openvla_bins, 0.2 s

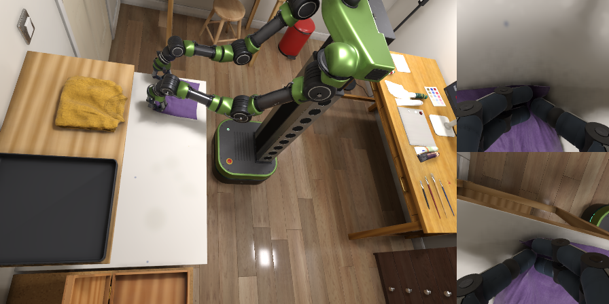R -360 -399 1456, -21 38 90, 90 -29 33, 0, tips 0 -6 141, 12 8 144, -12 8 145. L -368 -232 1383, -20 41 89, -92 -38 -3, 0, tips 0 7 141, 12 -9 143, -12 -9 143. Base. Camera 2041, 25 -39 -89

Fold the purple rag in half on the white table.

128 128 128 128 128 128 0 128 128 128 128 128 128 128 128 128 128 128 128 128 128 128 1 128 131 130 128 126 130 128 126 129 128 128 128
